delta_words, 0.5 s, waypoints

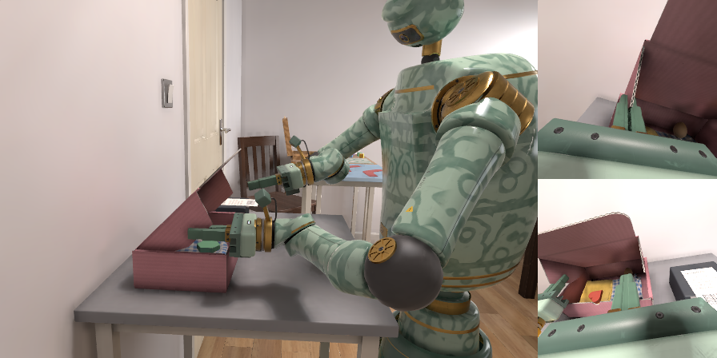R -36 203 926, -97 25 -9, -9 1 100, 0. L -140 251 696, -100 -1 -1, -1 -6 100, 2. Base. Camera 369, 0 20 98, 100 -2 0

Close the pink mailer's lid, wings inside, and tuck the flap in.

R left 2 up 105 near 71 tipaway 5 ccw 13 tipright 21 open 1 L right 0 tipaway 0 close 2 B500500500
